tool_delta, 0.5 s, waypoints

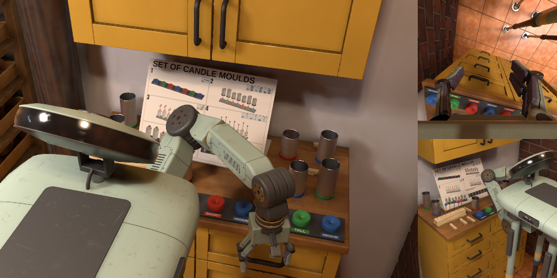R 157 923 753, 3 100 3, -100 3 -9, 92. Camera 1017, 2 60 80, 100 -3 0

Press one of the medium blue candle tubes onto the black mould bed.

R414454490511495430482
